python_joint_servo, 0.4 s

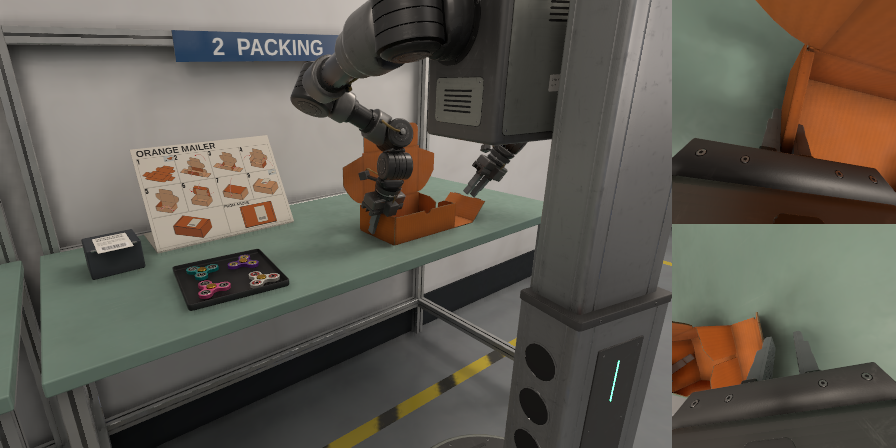R joints 79 51 -121 92 -17 0 -58, 561 -298 64, 34 45 -83, 18 -89 -41, 27. L joints 76 7 -120 99 -66 -40 15, 479 103 26, 38 8 -92, 19 -98 0, 9. Torso joints 849. Base. Camera -543 632 434, 88 -35 -32, -38 -92 -3
right.servo_j([1.386, 0.884, -2.120, 1.614, -0.300, -0.002, -1.004])
right.gripper.move(0.027)
left.servo_j([1.334, 0.121, -2.101, 1.729, -1.158, -0.704, 0.263])
left.gripper.move(0.009)
torso.move(0.849)
base.move(0.000, 0.000, 0.000)

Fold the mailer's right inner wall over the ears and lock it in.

right.servo_j([1.384, 0.883, -2.119, 1.610, -0.299, -0.001, -1.005])
right.gripper.move(0.021)
left.servo_j([1.321, 0.110, -2.116, 1.717, -1.158, -0.746, 0.280])
left.gripper.move(0.008)
